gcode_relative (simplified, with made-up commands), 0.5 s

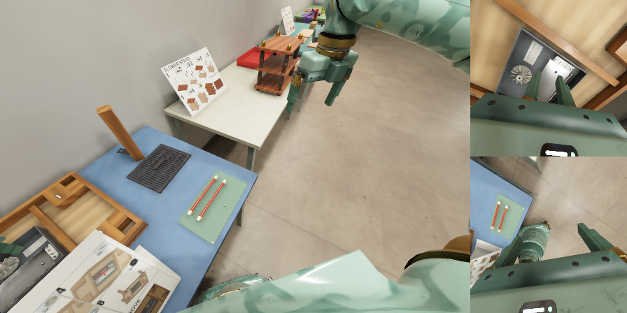R 475 -315 391, 0 0 -100, 0 -100 0, 110. L 409 579 109, 1 0 -100, -41 -91 0, 30. Base. Head -15 50. Camera 159 -20 623, 62 -17 -77, -26 -97 0

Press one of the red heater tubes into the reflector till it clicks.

T2 G91 G1 X25.8 Y-142.7 Z16.0 A0.3 B0.0 C-5.0 S29.8
